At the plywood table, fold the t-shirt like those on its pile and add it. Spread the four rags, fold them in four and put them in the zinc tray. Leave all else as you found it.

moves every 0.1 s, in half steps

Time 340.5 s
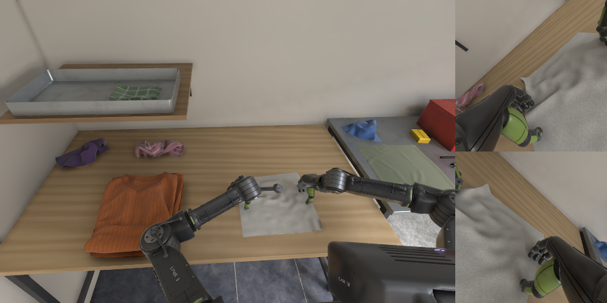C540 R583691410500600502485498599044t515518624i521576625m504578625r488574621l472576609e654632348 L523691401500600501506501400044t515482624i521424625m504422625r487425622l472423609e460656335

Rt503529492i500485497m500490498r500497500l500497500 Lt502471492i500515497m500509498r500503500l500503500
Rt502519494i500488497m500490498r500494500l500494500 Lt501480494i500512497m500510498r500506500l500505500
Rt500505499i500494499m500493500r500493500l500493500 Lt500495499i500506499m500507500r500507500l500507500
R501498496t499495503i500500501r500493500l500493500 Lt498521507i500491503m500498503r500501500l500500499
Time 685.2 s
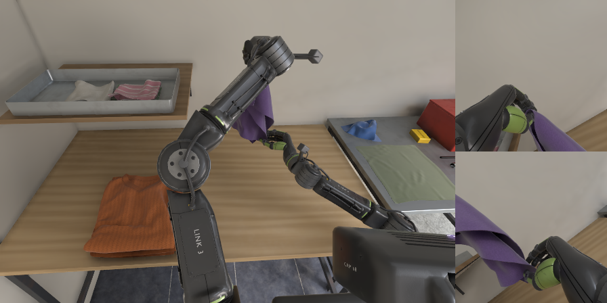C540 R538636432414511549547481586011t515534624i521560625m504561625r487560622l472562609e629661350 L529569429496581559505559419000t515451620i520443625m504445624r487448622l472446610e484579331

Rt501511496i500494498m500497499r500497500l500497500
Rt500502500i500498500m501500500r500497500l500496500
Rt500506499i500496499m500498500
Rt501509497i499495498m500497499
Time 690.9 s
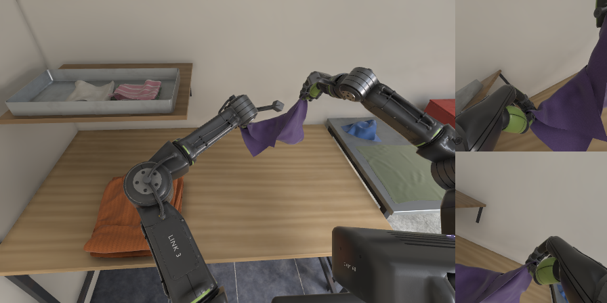C540 R567594432478589541499458591000t514550620i519556626m504555624r487549622l472552609e634594346 L520621426511595528514527405000t515451620i520443625m504445624r487448622l472446610e464597333

R497462497508506473500 L537536498492500491500
R497464497508506473500e458466490 L538536499494498492500
R498472496509506478500 L533526500495498493500
R498478496506504484500 L525516499497500495500
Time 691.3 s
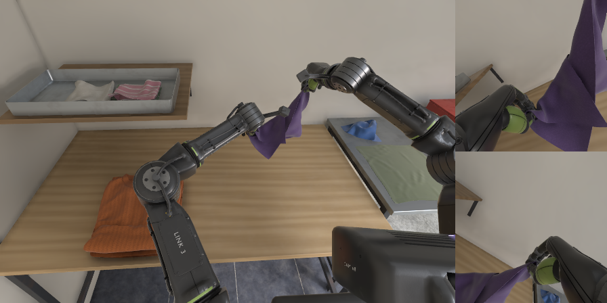C540 R567587432495588546495453588000t514550620i519556626m504555624r487549622l472552609e627587344 L527628426516596524516522404000t515451620i520443625m504445624r487448622l472446610e467599337

L514506499
hold
hold
hold
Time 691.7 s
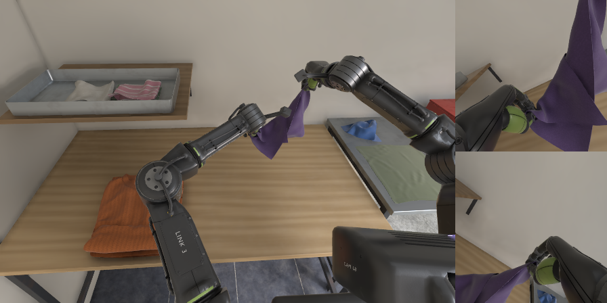C540 R566587432497588547494453588000t514550620i519557626m504555624r487549622l472552609e625586344 L528629426517596524516521404000t515451620i520443625m504445624r487448622l472446610e468600337

hold
hold
Lt503485493i500516494
L501498496499500499500t503489495i500514495m500504499
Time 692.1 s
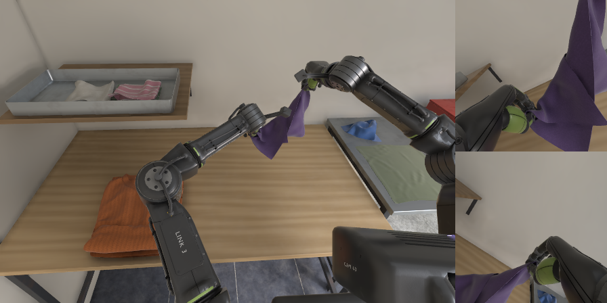C540 R566587432497588547494453588000t514550620i519557626m504555624r487549622l472552609e625586344 L528629426517596524516521404000t516451620i522443626m504444624r487448622l472446610e468600337

Lt502494497i499510496m500502499r500499500l500499500
L500496497497500500500t500507502i499502499m500498500r500494500l500495500
L499496499t500515504i499497500m500495501r500493500l500492500
L500496497t500518504i499495500m500493501r500492500l500492500
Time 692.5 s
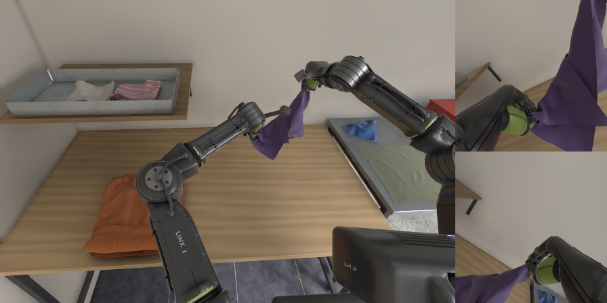C540 R566587432497588547494453588000t514550620i519557626m504555624r487549622l472552609e625586344 L528629426518596522516519403005t515461623i521442625m504441625r487442622l472440610e468600337

L498496496497500500500t500516502i500493500m500493501r500493500l501494500
Lt500508501i500495500r500494500l500494500
L498496496499500499500t500504500i500496500m500496500r500495500l500494500
L494494495497500497500t500504500i500495500m500495500r500494500l500494500
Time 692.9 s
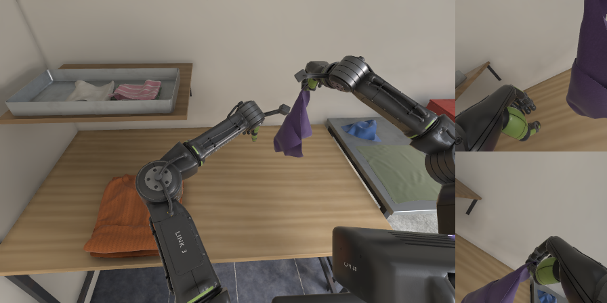C540 R566587432497588547494453588000t514550620i519557626m504555624r487549622l472552609e625586344 L527629425518596520516517403023t515472625i521435625m504434625r487434622l473432610e468600337

L484494491498498493500l500496500
L475492489498498487500t500504500i500495500m500496500r500495500l500496500
L469492483498496482500t500503500m500497500l500496500
L468492479499496477500t500504500i500497500m500497500r500497500l500496500
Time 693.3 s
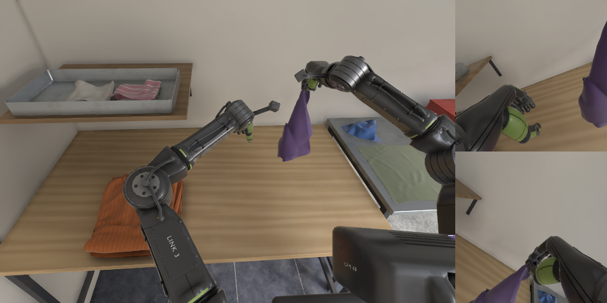C540 R566587432497588547494453588000t514550620i519557626m504555624r487549622l472552609e625586344 L522627423528594519520514403033t515477624i521429625m504429626r487429622l473427610e463601335

L475494477500496473500i500498500
L483498477500496470500m500498500
L493508478501494469500r500499500e462522477
L497518479502494470500
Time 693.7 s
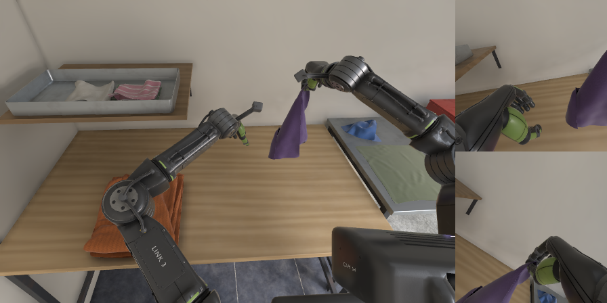C540 R566587432497588547494453588000t514550620i519557626m504555624r487549622l472552609e625586344 L520628418547586521526509404037t515479624i521428625m504427626r487427622l473425610e453606329

L499526477504494471500
R503496497 L499530477507494471500i500499500
L499532477507494471500
L499532477507494471500
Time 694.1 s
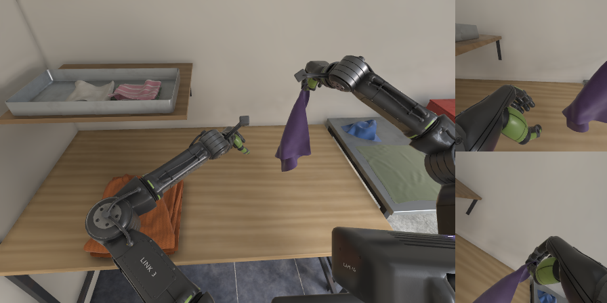C540 R566587432497588547494453588000t514550620i519557626m504555624r487549622l472552609e625586344 L519635414563573527533507406037t515479624i521427625m504427626r487427622l473425610e445614324

L501534477507494471500
L501536477507494471500
L501538477507494471500
L501538477507494471500
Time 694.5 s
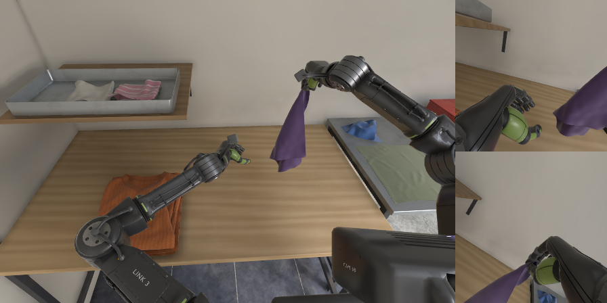C540 R566586432497588547494453588000t514550620i519557626m504555624r487549622l472552609e625586344 L520642410576556534538504408038t515479624i521427625m504427626r487427622l473425610e439623318

L503538479507494471500
Re497502503 L502536480505494473500e486544480
L503530481504494477500e492536485
L502520486505496483500
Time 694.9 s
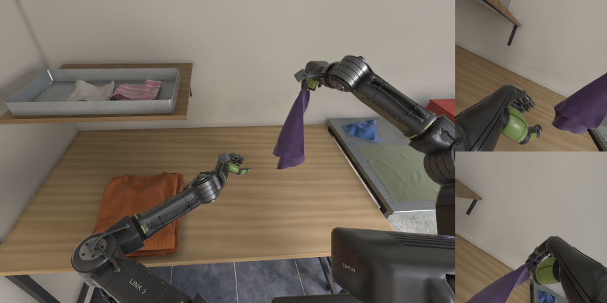C540 R566587432497588547494453588000t514550620i519557626m504555624r487549622l472552609e625587344 L520649407583540539543500410038t515479624i521427625m504427626r487427622l473425610e435633313

L502508491
hold
hold
L503498500500500500500
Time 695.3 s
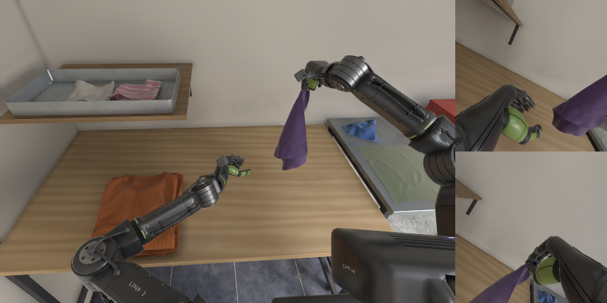C540 R566586432497588547494453588000t514550620i519556626m504555624r487549622l472552609e625587344 L520650406584537540543500410038t515479624i521427625m504427626r487427622l473425610e435635312

hold
hold
hold
hold
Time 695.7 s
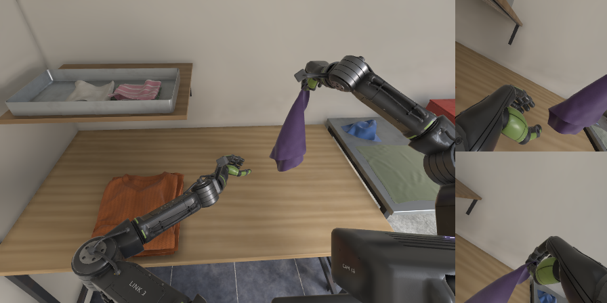C540 R566587432497588547494453588000t514550620i519557626m504555624r487549622l472552609e625587344 L520650406584537540543500410038t515479624i521427625m504427626r487427622l473425610e435635312

hold
hold
hold
hold
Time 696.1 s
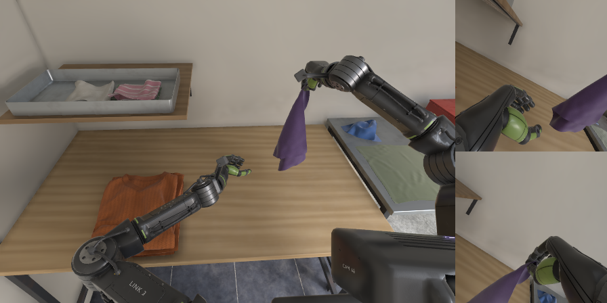C540 R566587432497588547494453588000t514550620i519556626m504555624r487549622l472552609e625587344 L520650406584537540543500410038t515479624i521427625m504427626r487427622l473425610e435635313

hold
hold
hold
hold
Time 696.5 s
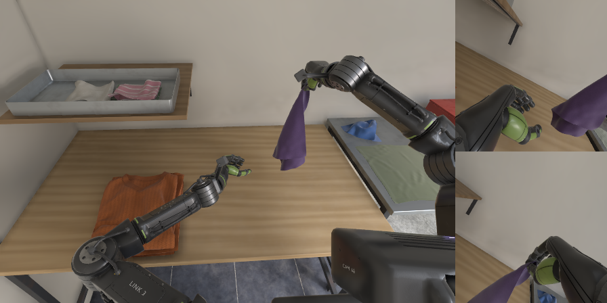C540 R566587432497588547494453588000t514550620i519557626m504555624r487549622l472552609e625587344 L520650406584537540543500410038t515479624i521427625m504427626r487427622l473425610e435635313

hold
hold
hold
hold
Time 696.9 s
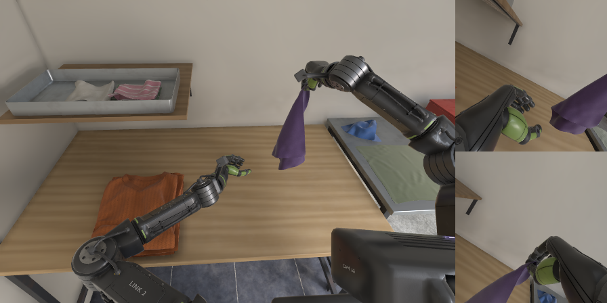C540 R566587432497588547494453588000t514550620i519556626m504555624r487549622l472552609e625587344 L520650406584537540543500410038t515479624i521427625m504427626r487427622l473425610e435635313

hold
hold
hold
hold
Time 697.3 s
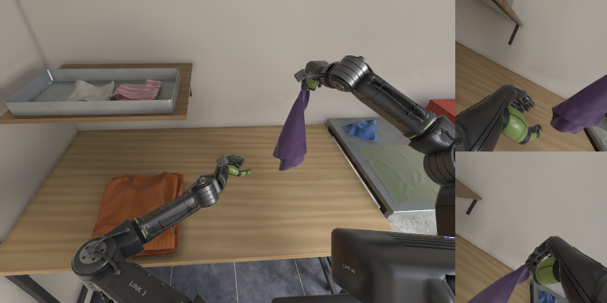C540 R566587432497588547494453588000t514550620i519557626m504555624r487549622l472552609e625587344 L520650406584537540543500410038t515479624i521427625m504427626r487427622l473425610e435635313

hold
hold
hold
hold
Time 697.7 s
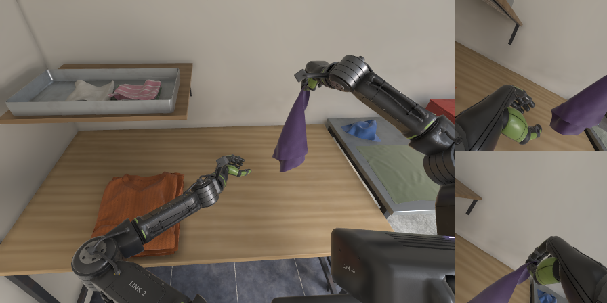C540 R566587432497588547494453588000t514550620i519557626m504555624r487549622l472552609e625587344 L520650406584537540543500410038t515479624i521427625m504427626r487427622l473425610e435635313

hold
hold
hold
hold
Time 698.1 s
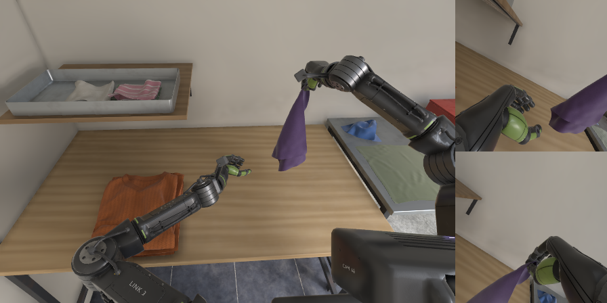C540 R566587432497588547494453588000t514550620i519557626m504555624r487549622l472552609e625587344 L520650406584537540543500410038t515479624i521427625m504427626r487427622l473425610e435635313

hold
hold
hold
hold
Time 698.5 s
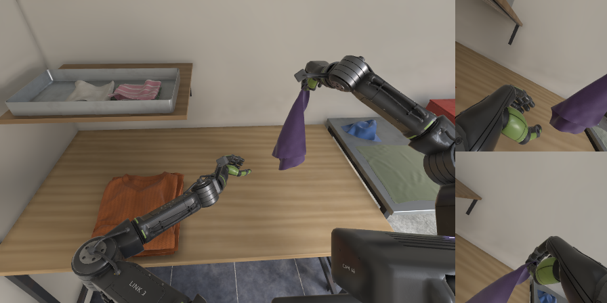C540 R566587432497588547494453588000t514550620i519556626m504555624r487549622l472552609e625587344 L520650406584537540543500410038t515479624i521427625m504427626r487427622l473425610e435635313

hold
hold
hold
hold
hold
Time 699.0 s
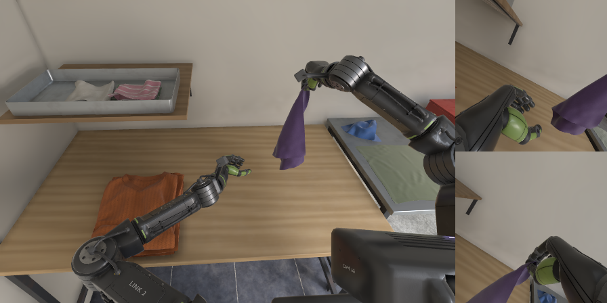C540 R566587432497588547494453588000t514550620i519556626m504555624r487549622l472552609e625587344 L520650406584537540543500410038t515479624i521427625m504427626r487427622l473425610e435635313

hold
hold
hold
hold
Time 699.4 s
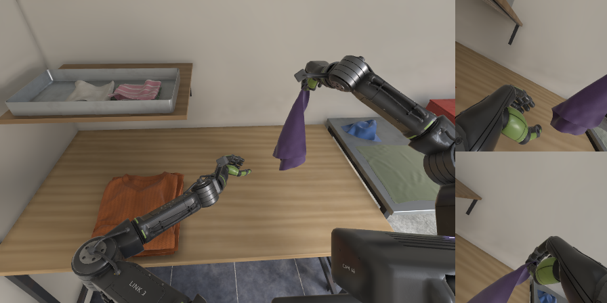C540 R566587432497588547494453588000t514550620i519556626m504555624r487549622l472552609e625587344 L520650406584537540543500410038t515479624i521427625m504427626r487427622l473425610e435635313

hold
hold
hold
hold
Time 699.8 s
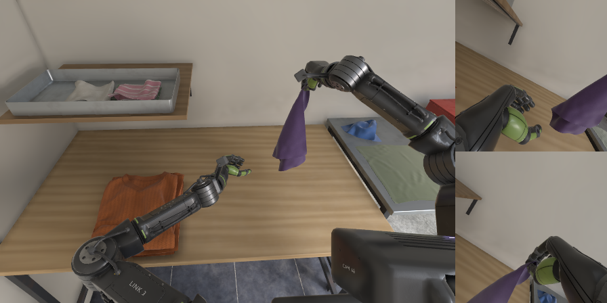C540 R566587432497588547494453588000t514550620i519556626m504555624r487549622l472552609e625587344 L520650406584537540543500410038t515479624i521427625m504427626r487427622l473425610e435635313

hold
hold
hold
hold
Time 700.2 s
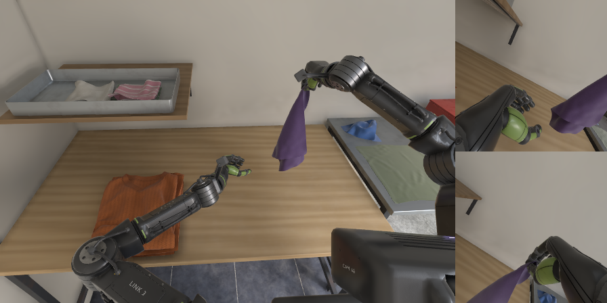C540 R566587432497588547494453588000t514550620i519556626m504555624r487549622l472552609e625587344 L520650406584537540543500410038t515479624i521427625m504427626r487427622l473425610e435635313

hold
hold
R501498496500496500500 L503498497
R502498494500490500500
R504500490500484500500 L503498497501500499500
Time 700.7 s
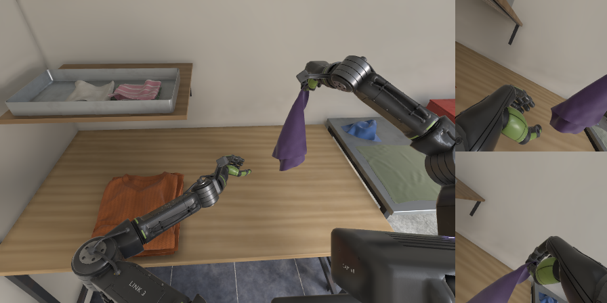C540 R566587431495588547490453588000t514550620i519556626m504555624r487549622l472552609e626587344 L520650406584537540543500410038t515479624i521427625m504427626r487427622l473425610e435635312

R505500488500480500500
R503498487500478500500e530506500
R503500487500478500500 L501498499501502499500
R502500489500478500500 L501500499
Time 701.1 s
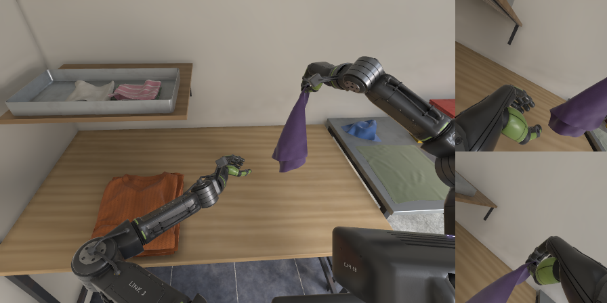C540 R566587429488588545476453585000t514550620i519556626m504555625r487549622l472552609e632589344 L520650406585536540542500409038t515479624i521427625m504427626r487427622l473425610e435635312

R502502489500476500500 L503500500500500497500
R503500487499476501500 L504498498
R502498486499478501500 L504500498501500499500
R503500487500478500500
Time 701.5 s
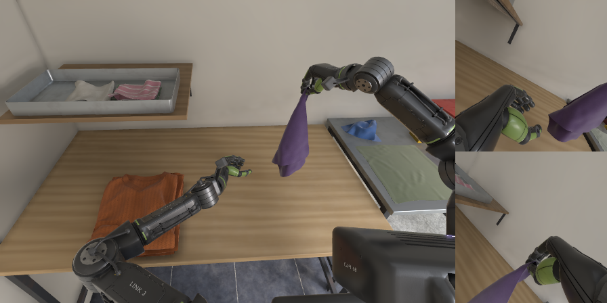C540 R566587427480588542462453580000t514550620i519556626m504555625r487549622l472552609e637592344 L520650406585534540542500409038t515479624i521427625m504427626r487427622l473425610e435636312

R501498487501478501500 L503498497501500499500
R502500489499478501500 L503498497503502497500
R503500487499476501500 L504498498
R502500486500476500500 L503498500501500499500
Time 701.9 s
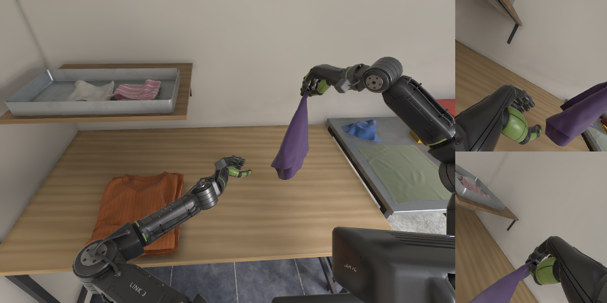C540 R565588424473588538449453572000t514550620i519556626m504555625r487549622l472552609e640596345 L521650406586533539542500409038t515479624i521427625m504427626r487427622l473425610e435637312

R502500486500478500500 L504500498500500497500
R503500487500478500500
R502500489500478500500 L503498497501500499500
R501500487499478501500 L504498498503500497500
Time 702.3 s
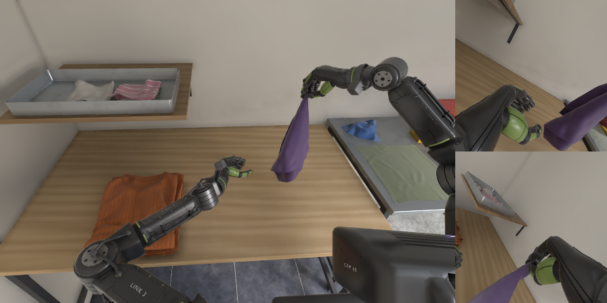C540 R565588422467588533438453563000t513550620i519556626m504556625r487549622l472552609e641599347 L521650406586531540542500409038t515479624i521427625m504427626r487427622l473425610e435638312

R501500484499476501500 L504500498
R502500486500476500500 L504500498501502499500
R502500486500478500500 L507498498503502497500
R501500487500478500500 L507500498
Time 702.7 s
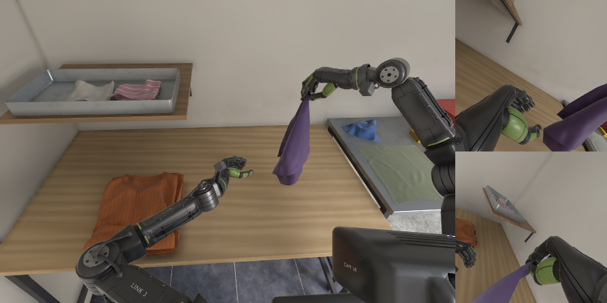C540 R565589419462588527428453551000t513550620i519556626m504556625r487549622l472552609e640602348 L522651406587528539541500409038t515479624i521427625m504427626r487427622l473425610e435640312

R502500486500478500500 L507500498500500497500
R502502486499478499500 L507500498500500497500
R502502486499478499500e486498504 L508500500503500497500
R499500486499478499500 L508500500503500497500
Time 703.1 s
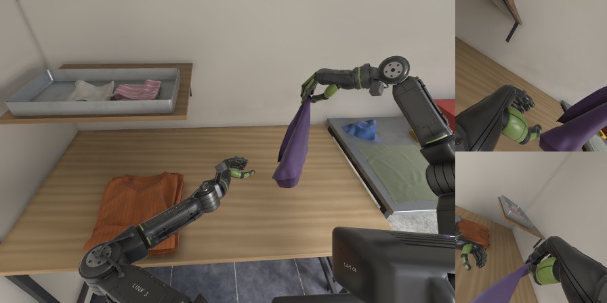C540 R565590416459589520420454539000t513550620i519556626m504556625r487549622l472552609e638603349 L523651407588526539541500409038t515479624i521427625m504427626r487427622l473425610e436642313

R501498484500478500500 L508500500
R501500484500476500500 L508498500503500497500
R502502486499478499500 L508500500501502496500
R501502484499478499500 L510502498501502496500
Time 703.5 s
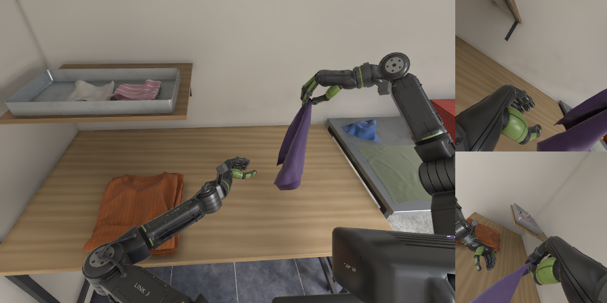C540 R565590413457589512414455525000t513550620i519556626m504556626r487549622l472552609e634603350 L525651407589524539540500408038t515479624i521427625m504427626r487427622l473425610e437644314

R501500484500478497500 L510500498
R501500484500478497500 L510500498503500497500
R501500484499478499500 L511500499
R502500486499482499500 L508500500500500497500
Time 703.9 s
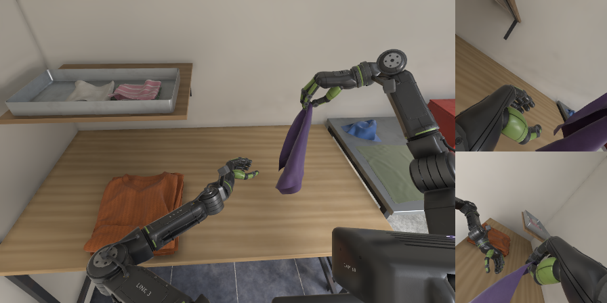C540 R564591410456590505411456511000t513550620i519556626m504556626r487549622l472552609e628602351 L527652407590522539540500408038t515479624i521427625m504427626r487427622l473425610e438646314

R501500490500488500500 L506498500
R501500493500492500500 L504498498501500499500
hold
hold
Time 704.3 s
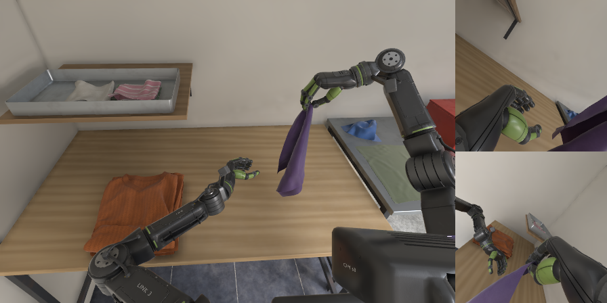C540 R564591410456590503410456507000t513550620i519556626m504556626r487549622l472552609e625601352 L527652407590520539540500408038t515479624i521427625m504427626r487427622l473425610e438647315

hold
hold
hold
hold
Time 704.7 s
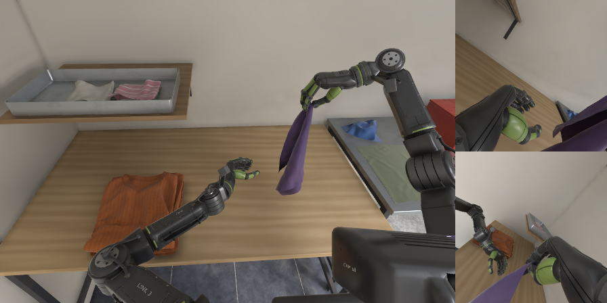C540 R564591410456590503410456507000t513550620i519556626m504556626r487549622l472552609e625601352 L527652407590520539540500408038t515479624i521427625m504427626r487427622l473425610e438647315

L503498500
hold
hold
hold
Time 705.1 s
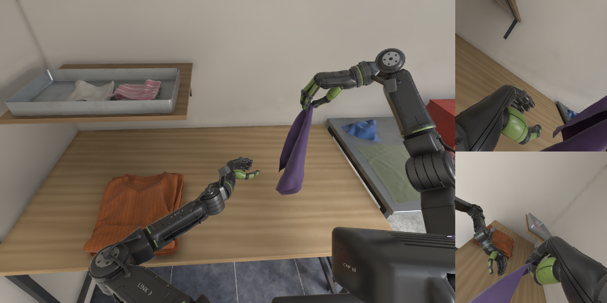C540 R564591410456590503410456507000t513550620i519556626m504556626r487549622l472552609e625601352 L528652407590520539540500408038t515479624i521427625m504427626r487427622l473425610e438647315

hold
hold
hold
hold
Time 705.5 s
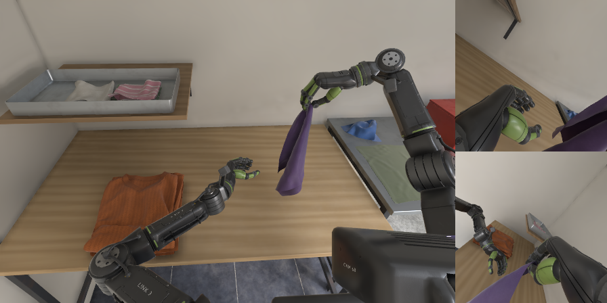C540 R564591410456590503410456507000t513550620i519556626m504556626r487549622l472552609e625601352 L528652407590520539540500408038t515479624i521427625m504427626r487427622l473425610e438647315

hold
hold
hold
hold
hold
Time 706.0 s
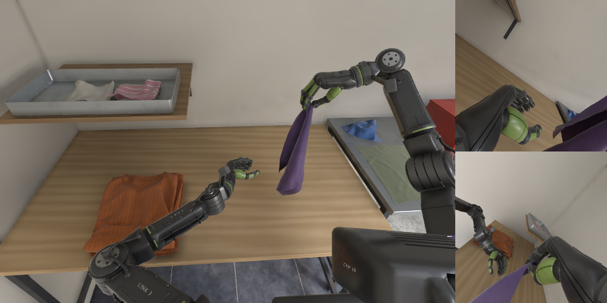C540 R564591410456590503410456507000t513550620i519556626m504556626r487549622l472552609e625601352 L528652407590520539540500408038t515479624i521427625m504427626r487427622l473425610e438647315

hold
hold
hold
hold
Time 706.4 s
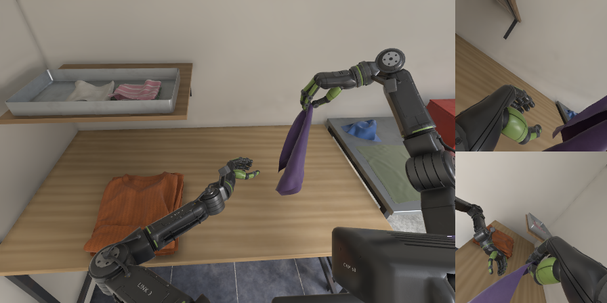C540 R564591410456590503410456507000t513550620i519556626m504556626r487549622l472552609e625601352 L528652407590520539540500408038t515479624i521427625m504427626r487427622l473425610e438647315

hold
hold
hold
hold
hold
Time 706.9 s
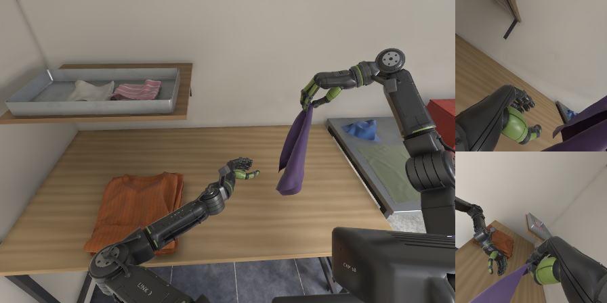C540 R564591410456590503410456507000t513550620i519556626m504556626r487549622l472552609e625601352 L528652407590520539540500408038t515479624i521427625m504427626r487427622l473425610e438647315

hold
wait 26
L510498495500502500500i500501500
L521500495501504499500t500499500m500501500r500501500l500501500
L532500494503504497500t500494499i500503499m500502499
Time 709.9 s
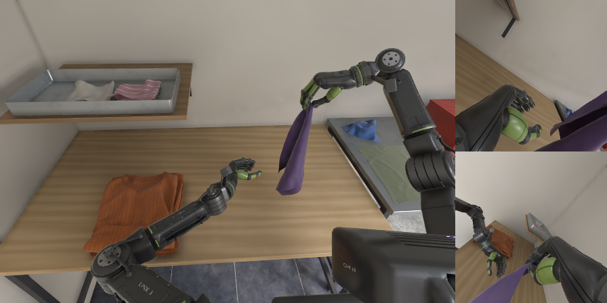C540 R564591410456590503410456507000t513550620i519556626m504556626r487549622l472552609e625601352 L530652407591519538538500408036t515479624i521427625m504427626r487427622l473425610e439648316

L538502494501506496500t500499500i500501500m500501500r500502500l500502500
L541502493t500496500i500502500m500501500
L541502496501504499500t500501500m500502500r500502500
L538502496t500496500m500501500e520510520
